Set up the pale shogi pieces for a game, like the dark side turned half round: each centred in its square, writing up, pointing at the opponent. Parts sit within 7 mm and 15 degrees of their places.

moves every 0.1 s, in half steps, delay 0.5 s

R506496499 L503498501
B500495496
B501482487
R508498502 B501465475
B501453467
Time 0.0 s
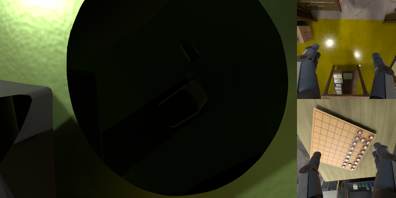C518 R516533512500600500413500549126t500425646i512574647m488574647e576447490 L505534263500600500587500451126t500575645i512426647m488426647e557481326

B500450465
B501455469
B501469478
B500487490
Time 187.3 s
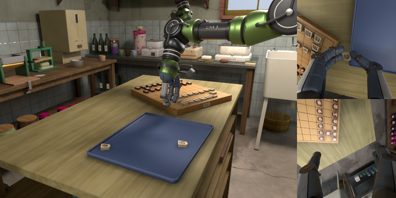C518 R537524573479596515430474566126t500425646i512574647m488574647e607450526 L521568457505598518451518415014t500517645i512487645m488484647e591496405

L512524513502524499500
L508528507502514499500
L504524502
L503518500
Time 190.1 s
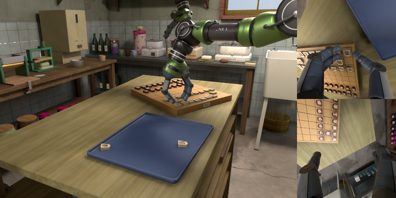C518 R537524573479596515430474566126t500425646i512574647m488574647e607450526 L530569466516598514408520466029t500524645i512479646m488477647e596497403

L488526347482392503500
L490530353483394500500
L488530371486406498500
L491524392488418497500
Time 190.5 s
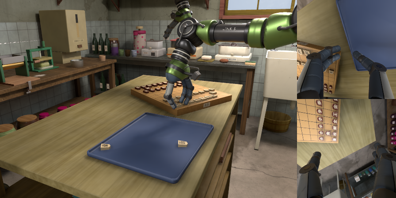C518 R537524573479596515430474566126t500425646i512574647m488574647e607450526 L528568448507599515429515432030t500524645i512477646m488477646e601498396

L493518418490438497500
L497512440493456498500
L498506464494474499500
L499502478497484500500
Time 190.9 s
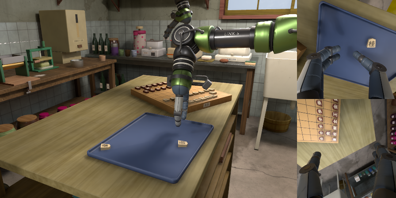C518 R537524573478596515430474566126t500425646i512574647m488574647e607450526 L526572422498600507484507402030t500524645i512477646m488477646e603499393

hold
L502500496
hold
hold
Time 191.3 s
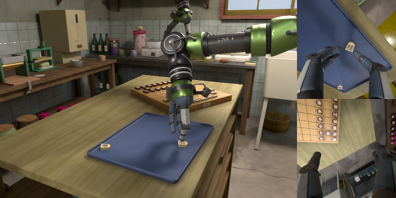C518 R537524573479596516430474566126t500425646i512574647m488574647e607450526 L524576408498600502520502402030t500524645i512477646m488477646e600498393

L499514498
L496526498500498500500
L498530497
L499524498500498500500
hold
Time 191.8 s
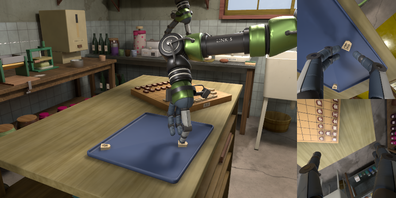C518 R537524573479596516430474566126t500425646i512574647m488574647e607450526 L524576406498600500525501403030t500524645i512477646m488477646e599498393

hold
L503500500
hold
hold
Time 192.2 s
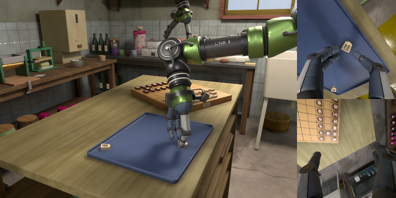C518 R537524573479596516430474566126t500425646i512574647m488574647e607450526 L524580406498600500525501403030t500524645i512477646m488477646e598498394

L502502499500498500500t500495500i500504500m500505500
hold
Li500504500
L501502502500498500500t500495500i500504500m500505500
L501504502t500499500i500501500m500501500
L501504502501498502500t500495498i500503499m500503499
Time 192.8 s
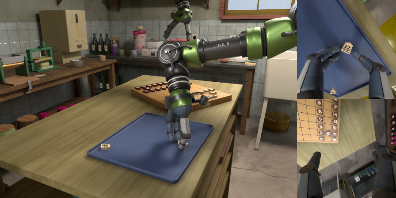C518 R537524573479596516430474566126t500425646i512574647m488574647e607450526 L523581406498600500526501403030t500524645i512477646m488477646e597498394

L503504500501498502500i500503499m500503499
L502500499t500495499
L503488498502500499500t500497500
L504476499501502502500
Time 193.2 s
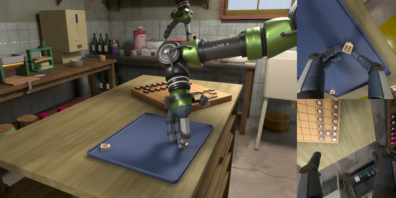C518 R537524573478596516430474566126t500425646i512574647m488574647e607450526 L523581406499600500527500404021t500520645i512482646m488482646e596498394

L509464508505498514500i500504499
L518462521508490527500i500503499
L530466540513476528500
L542474559517464522500
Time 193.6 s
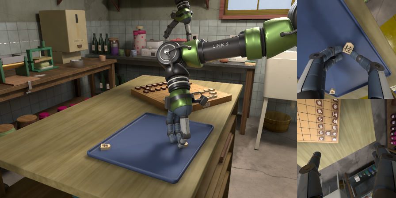C518 R537524573479596516430474566126t500425646i512574647m488574647e607450526 L523582406498600500528500404017t500518644i512483646m488485646e596498394

L552476583524452512500
L561474602530442507500
L570474617536434501500
L577474622538430497500
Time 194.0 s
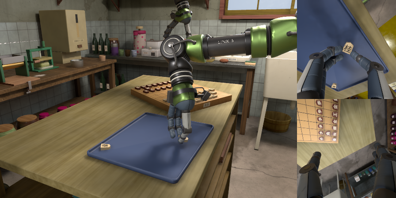C518 R537524573479596516430474566126t500425646i512574647m488574647e607450526 L524577408492600502529504404017t500518645i512483646m488486646e602499392

L580478627534428489500i500504499
L579480628531428484500
L580488630526426481500t500497499
L578494631523422480500
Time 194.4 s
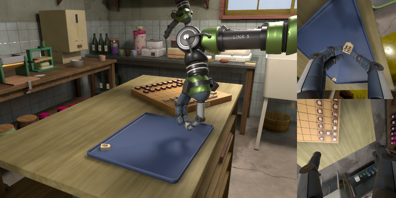C518 R538524573479596516430474566126t500425646i512574647m488574647e607450526 L532572421479597510551520416016t500518645i512483646m488486646e609499389

L580500633517418480500
L578500634510416480500
L580500633504414482500
L578500634498410484500
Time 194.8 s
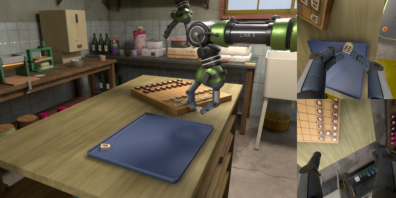C518 R537524573479596516430474566126t500425646i512574647m488574647e607450526 L545568443476595519581531450016t500518645i512483646m488486646e611499387

L577500630496410488500
L574500625494412492500
L566498611494420495500
L555498594493430498500
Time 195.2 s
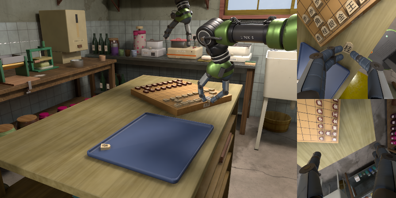C518 R537524573479596516430474566126t500425646i512574647m488574647e607450526 L558568465477596517597524497016t500518645i512483646m488486646e608499390

L541506572497446500500
L530516550498462501500
L517524530498478501500
L511526514498488501500t500498500
